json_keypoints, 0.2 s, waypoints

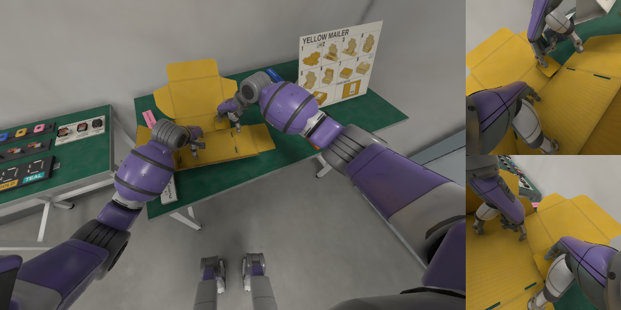R 579 -18 836, -5 -5 -100, 65 75 -7, 56, tips 15 -2 124, 15 95 126, 6 44 74, -10 40 66. L 507 110 794, -3 0 -100, -98 19 3, 58, tips 17 -2 123, 15 -106 121, 6 -44 74, -10 -40 66. Base. Head -4 59. Camera 146 -5 1316, 52 -4 -86, -7 -100 0
{"right": {"points": [585.1, -11.3, 955.9, 554.0, -46.5, 839.0, 604.0, 11.2, 833.4], "thumb": [14.6, -2.3, 124.4], "index": [15.2, 94.7, 125.7], "middle": [6.5, 43.7, 73.8], "ring": [-9.9, 40.2, 66.1]}, "left": {"points": [511.2, 109.0, 913.9, 468.8, 116.8, 795.3, 545.4, 102.2, 792.6], "thumb": [16.6, -1.8, 123.2], "index": [14.7, -105.7, 121.4], "middle": [6.1, -43.9, 74.3], "ring": [-10.4, -40.1, 66.4]}, "base": [0.0, 0.0, 0.000], "head": [-0.069, 1.028]}

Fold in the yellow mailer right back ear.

{"right": {"points": [582.9, -20.7, 973.6, 551.7, -56.2, 856.7, 602.5, 2.4, 851.1], "thumb": [14.6, -1.6, 124.3], "index": [15.7, 96.6, 125.6], "middle": [6.5, 44.0, 73.6]}, "left": {"points": [509.4, 110.8, 902.7, 483.9, 116.0, 783.7, 524.2, 108.1, 781.9], "thumb": [16.6, -25.1, 121.7], "index": [16.2, -72.1, 125.5], "middle": [6.1, -43.9, 71.8], "ring": [-10.4, -40.1, 63.9]}, "base": [-0.1, 0.0, 0.000]}
